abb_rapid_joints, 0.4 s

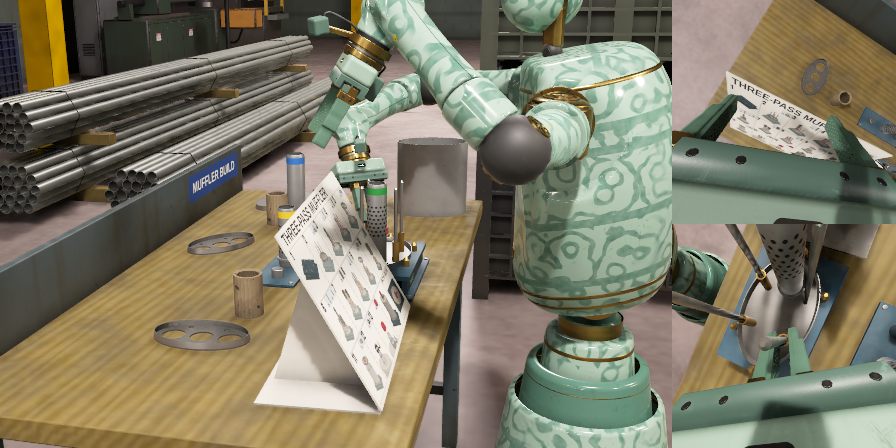R joints 102 29 -102 94 -83 77 -91, 464 -37 123, -29 41 -87, 82 58 0, 13. L joints 105 83 -51 118 -146 136 -4, 442 449 388, 50 16 -85, 30 -95 0, 110. Torso joints 249. Base. Camera 131 1660 602, 22 -94 -28, -97 -23 -1
T_ROB_R: MoveAbsJ [102.2,28.6,-102.1,94.0,-83.4,76.6,-90.6], vmax, fine, tool0;
T_ROB_R: g_MoveTo 12.5;
T_ROB_L: MoveAbsJ [104.8,82.9,-51.5,117.7,-146.4,135.9,-3.9], vmax, fine, tool0;
T_ROB_L: g_MoveTo 110.0;
Set_torso [248.8];
Set_base [0.0,0.0,0.0];

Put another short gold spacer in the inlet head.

T_ROB_R: MoveAbsJ [98.5,27.8,-103.3,92.3,-84.9,73.7,-91.2], vmax, fine, tool0;
T_ROB_R: g_MoveTo 9.4;
T_ROB_L: MoveAbsJ [104.8,82.9,-51.4,117.7,-146.4,135.8,-3.8], vmax, fine, tool0;
Set_base [-0.1,0.0,0.0];
